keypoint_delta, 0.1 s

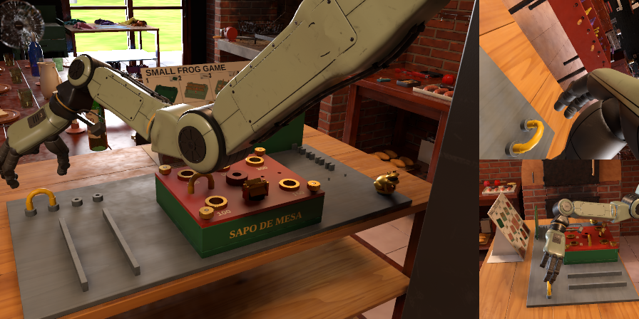R -430 412 851, -19 92 34, -87 1 -50, 78, tips 19 8 149, 31 105 150, 8 105 150, -14 48 79. Base. Camera 522, 1 39 92, 100 -3 0

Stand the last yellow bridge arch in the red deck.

R500522500497499501497497503t501500500i500500500m500500500r500500500
